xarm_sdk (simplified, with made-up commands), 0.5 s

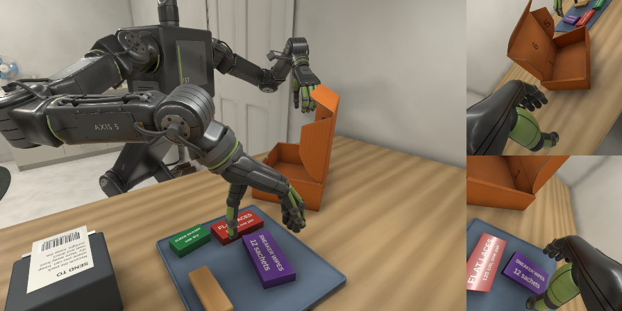R 493 -407 81, 9 -8 -99, 74 67 1, 83, tips 15 -2 124, 21 96 125, 4 96 125, -12 96 122, -27 97 106. L 429 164 167, 0 0 -100, -60 80 0, 53, tips 15 -13 125, 21 -81 126, 4 -81 125, -12 -82 121, -27 -84 109. Base. Camera 610 -737 349, -42 83 -38, 90 44 -3
right.set_servo_cartesian([492.6, -407.0, 80.8, 179.5, 6.9, 132.0])
right.set_gripper_position(734)
right.move_thumb(15.0, -2.0, 124.2)
right.move_index(20.8, 95.7, 125.2)
right.move_middle(4.1, 95.9, 125.0)
right.move_ring(-12.2, 96.5, 121.7)
right.move_little(-27.5, 96.8, 106.2)
left.set_servo_cartesian([428.5, 164.2, 167.0, 179.9, 0.1, -142.8])
left.set_gripper_position(471)
left.move_thumb(14.8, -12.7, 124.7)
left.move_index(21.1, -81.0, 125.6)
left.move_middle(4.0, -80.9, 125.2)
left.move_ring(-12.4, -81.9, 121.4)
left.move_little(-27.1, -83.5, 109.4)
base.move(0.0, 0.0, 0.0)

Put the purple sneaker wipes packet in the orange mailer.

right.set_servo_cartesian([491.6, -403.1, 27.3, 179.9, 7.0, 132.4])
right.set_gripper_position(735)
right.move_thumb(15.0, -1.2, 124.2)
right.move_index(20.8, 95.9, 125.2)
right.move_middle(4.1, 96.2, 125.0)
right.move_ring(-12.2, 96.7, 121.7)
right.move_little(-27.4, 97.4, 106.2)
left.set_servo_cartesian([428.6, 164.1, 166.9, 179.9, 0.1, -142.8])
left.set_gripper_position(470)
left.move_thumb(14.4, -12.5, 124.7)
left.move_index(21.0, -81.4, 125.6)
left.move_middle(4.0, -81.0, 125.2)
left.move_ring(-12.4, -81.7, 121.3)
left.move_little(-27.1, -83.6, 109.5)
base.move(0.0, 0.1, 0.0)
